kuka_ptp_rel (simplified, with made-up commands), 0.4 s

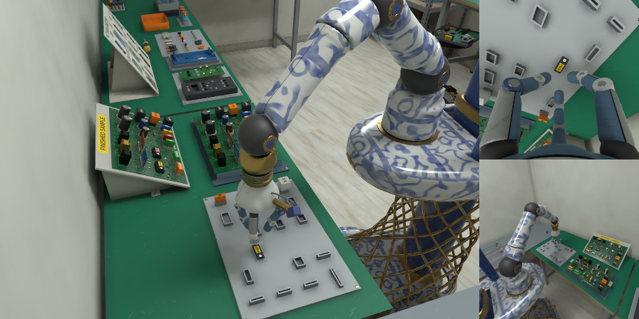R joints -28 45 1 84 0 51 19, 531 258 75, -1 0 -100, 98 18 -1, 30, tips 0 -23 146, 20 11 147, -20 11 147. Torso joints 535. Base. Camera 632 792 697, -10 -78 -62, -99 14 -2

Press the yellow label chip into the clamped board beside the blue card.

PTP_REL {A1 -0.76, A2 2.36, A3 0.01, A4 -1.63, A5 -0.05, A6 -0.73, A7 0.77}
